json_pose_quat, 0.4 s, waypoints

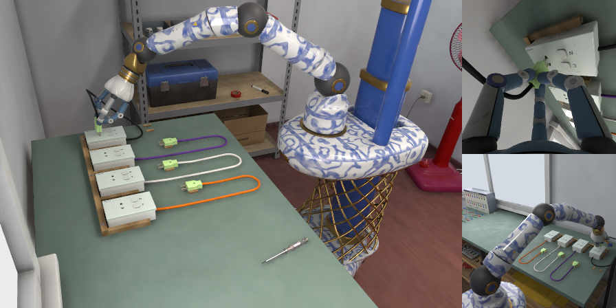R 764 -182 90, 60 7 -80, -47 83 -28, 9, tips 0 -15 146, 5 3 142, -14 10 147. Base. Camera 861 966 686, -36 -76 -54, -92 40 5
{"arm": {"position": [0.764, -0.182, 0.090], "rotation": [0.313, -0.282, 0.905, -0.060], "gripper": 0.009, "thumb": [0.000, -0.015, 0.146], "index": [0.005, 0.003, 0.142], "middle": [-0.014, 0.010, 0.147]}, "base": [0.000, 0.000, 0.000]}

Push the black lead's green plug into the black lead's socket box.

{"arm": {"position": [0.764, -0.186, 0.088], "rotation": [0.313, -0.275, 0.907, -0.062], "gripper": 0.000, "thumb": [-0.001, -0.006, 0.142], "index": [0.004, 0.003, 0.142], "middle": [-0.002, -0.002, 0.140]}}
